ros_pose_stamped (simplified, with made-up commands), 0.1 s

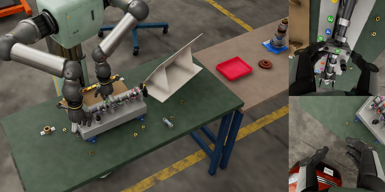R 575 -378 319, 0 1 -100, -48 88 1, 45, tips 0 -32 145, 23 31 147, 0 31 147, -23 31 147. L 403 -98 150, -1 3 -100, 100 -8 -1, 58, tips 0 44 145, 23 -37 147, 0 -32 146, -23 -78 146. Base. Camera 1401 -820 1438, -49 49 -72, 71 70 0
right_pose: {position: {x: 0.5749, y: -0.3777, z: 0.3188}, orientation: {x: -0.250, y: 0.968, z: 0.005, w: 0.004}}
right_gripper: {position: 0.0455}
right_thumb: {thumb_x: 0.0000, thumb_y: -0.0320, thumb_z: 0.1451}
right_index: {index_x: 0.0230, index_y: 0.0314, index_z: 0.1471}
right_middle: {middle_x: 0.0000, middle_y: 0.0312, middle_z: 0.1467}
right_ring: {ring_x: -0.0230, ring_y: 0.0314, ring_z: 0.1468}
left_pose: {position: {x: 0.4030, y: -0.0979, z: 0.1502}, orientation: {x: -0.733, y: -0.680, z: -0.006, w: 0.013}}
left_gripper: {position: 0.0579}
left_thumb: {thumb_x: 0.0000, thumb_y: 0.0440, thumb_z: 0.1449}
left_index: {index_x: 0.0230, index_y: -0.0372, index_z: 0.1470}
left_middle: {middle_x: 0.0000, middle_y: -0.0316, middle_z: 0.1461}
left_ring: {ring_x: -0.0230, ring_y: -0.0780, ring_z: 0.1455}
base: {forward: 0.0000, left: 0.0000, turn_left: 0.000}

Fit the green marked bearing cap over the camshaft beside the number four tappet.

right_pose: {position: {x: 0.5746, y: -0.3777, z: 0.3189}, orientation: {x: -0.250, y: 0.968, z: 0.005, w: 0.004}}
right_gripper: {position: 0.0458}
right_thumb: {thumb_x: 0.0000, thumb_y: -0.0333, thumb_z: 0.1450}
right_index: {index_x: 0.0230, index_y: 0.0320, index_z: 0.1470}
right_middle: {middle_x: 0.0000, middle_y: 0.0313, middle_z: 0.1464}
right_ring: {ring_x: -0.0230, ring_y: 0.0320, ring_z: 0.1467}
left_pose: {position: {x: 0.4028, y: -0.0980, z: 0.1448}, orientation: {x: -0.734, y: -0.679, z: -0.006, w: 0.013}}
left_gripper: {position: 0.0435}
left_thumb: {thumb_x: 0.0000, thumb_y: 0.0352, thumb_z: 0.1442}
left_index: {index_x: 0.0230, index_y: -0.0263, index_z: 0.1457}
left_middle: {middle_x: 0.0000, middle_y: -0.0285, middle_z: 0.1457}
left_ring: {ring_x: -0.0230, ring_y: -0.0779, ring_z: 0.1456}
base: {forward: -0.0001, left: 0.0000, turn_left: 0.000}
